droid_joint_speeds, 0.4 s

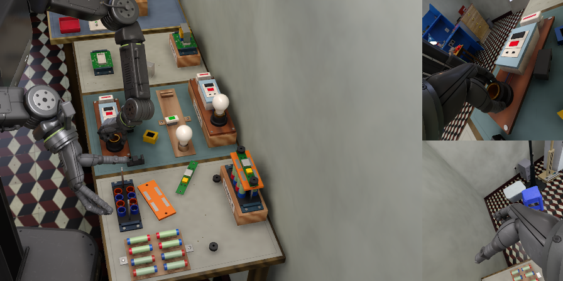R joints 23 128 -19 141 -121 64 16, 425 -430 529, 92 0 -39, -19 -88 -44, 81, tips 13 -10 103, 18 89 104, 3 90 105, -11 90 102, -24 88 86. L joints 66 26 -122 87 98 -73 -136, 312 160 41, 0 0 -100, 96 -27 0, 44, tips 14 -9 104, 21 -66 105, 6 -66 106, -8 -36 47, -18 -35 42. Torso joints 885. Base. Camera 565 -1099 1339, 3 70 -71, 100 2 6

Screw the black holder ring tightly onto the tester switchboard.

[0.00, 0.00, 0.00, 0.00, 0.00, 0.00, 0.00, 0.00, 0.000, 0.000, 0.000, 0.000, 0.000, 0.000, 0.000, 0.000, 0.000, 0.000, 0.000, 0.000, 0.000, 0.000, 0.000, -0.02, 0.06, 0.05, 0.00, 0.06, 0.04, 0.09, 0.20, -0.002, 0.017, 0.000, -0.002, -0.032, 0.000, -0.001, -0.025, 0.000, 0.000, 0.004, 0.012, 0.001, 0.004, 0.011, 0.000, 0.000, 0.000, 0.000]
